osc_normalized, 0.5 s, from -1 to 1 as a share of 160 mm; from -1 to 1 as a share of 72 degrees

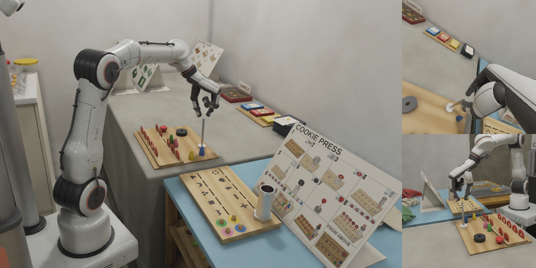R 670 159 1000, -1 0 -100, 91 -42 -1, 7, tips 21 46 177, 22 86 178, 9 62 106, -14 57 94, -30 56 84. Base. Camera -196 -792 1520, 60 67 -44, 76 -65 6

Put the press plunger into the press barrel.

[-0.002, -0.001, -0.007, -0.001, -0.003, 0.001, 0.90, 0.000, 0.000, 0.000, 0.000, 0.000, 0.000, 0.000, 0.000, 0.000, 0.000, 0.000, 0.000, 0.000, 0.000, 0.000, 0.000, 0.000, 0.000]
